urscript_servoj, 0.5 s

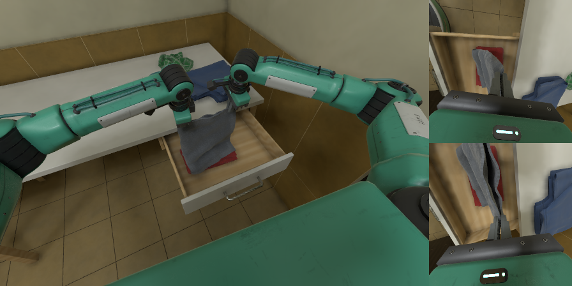R joints 69 52 -72 106 67 -84 -44, 625 -276 944, 27 3 -96, 96 8 27, 4. L joints 80 7 -86 88 64 -89 168, 609 -82 945, 28 0 -96, 96 -4 28, 4. Torso joints 643. Base. Head -20 52. Camera 127 -28 1427, 58 -21 -79, -34 -94 0
servoj([1.2123, 0.9103, -1.2506, 1.8458, 1.1691, -1.4630, -0.7665]) # right
rq_move(245) # right
servoj([1.3928, 0.1281, -1.4938, 1.5346, 1.1143, -1.5612, 2.9250]) # left
rq_move(245) # left
set_torso([0.643])
set_base([0.000, 0.000, 0.0000])
set_head([-0.3522, 0.8993])

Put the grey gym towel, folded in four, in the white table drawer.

servoj([1.1996, 0.8195, -1.2683, 1.6796, 1.1562, -1.4366, -0.8305]) # right
rq_move(244) # right
servoj([1.3559, 0.1079, -1.4956, 1.3796, 1.1092, -1.4958, 2.8009]) # left
set_base([0.000, 0.000, -0.0001])
